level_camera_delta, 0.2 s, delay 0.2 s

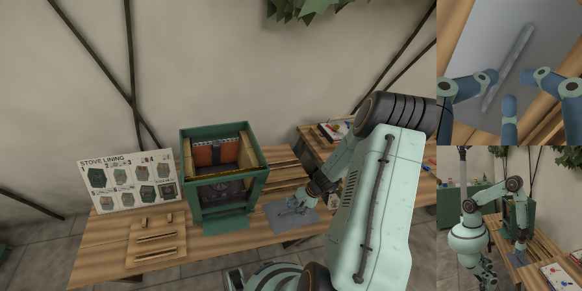R 371 809 305, -17 99 -5, -27 0 96, 27, tips 0 -21 147, 18 11 146, -19 11 146. Base. Head -10 49. Camera 875, 0 76 65, 100 0 0

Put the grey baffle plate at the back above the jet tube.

R500528500500500500499t500502500i498499500m502499500 B500500500 E499500
